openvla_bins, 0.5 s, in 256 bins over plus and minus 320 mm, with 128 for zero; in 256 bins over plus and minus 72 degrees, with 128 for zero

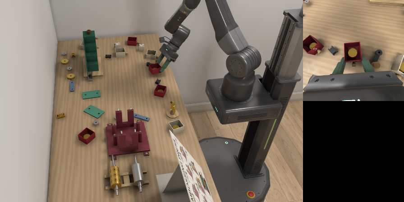R 45 -189 1786, -53 77 35, -44 -60 67, 49. Base. Camera 1097, 2 -74 -67

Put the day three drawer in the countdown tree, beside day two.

80 107 118 127 134 136 105 128 128 128
